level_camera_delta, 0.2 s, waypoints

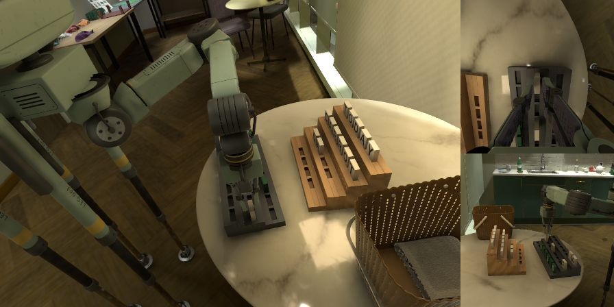R -50 490 383, 0 100 0, -99 0 -11, 17. Base. Camera 1346, -13 65 75, 98 19 0

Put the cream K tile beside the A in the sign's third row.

R500524500500500500507 B500500500
